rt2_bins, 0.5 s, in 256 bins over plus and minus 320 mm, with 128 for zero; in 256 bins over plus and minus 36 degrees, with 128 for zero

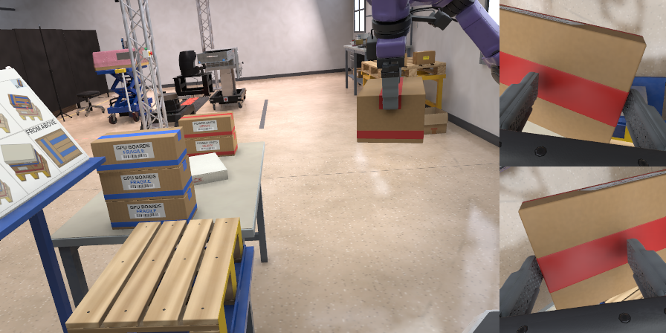R 511 49 429, 10 33 -94, 27 90 35, 94. L 561 221 428, -11 -33 -94, 27 90 -35, 94. Base. Camera 779 1059 565, 11 -94 -32, -99 -8 -9

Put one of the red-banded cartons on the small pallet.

0 140 95 128 128 128 177 0 126 96 128 128 127 176 0 128 128 128
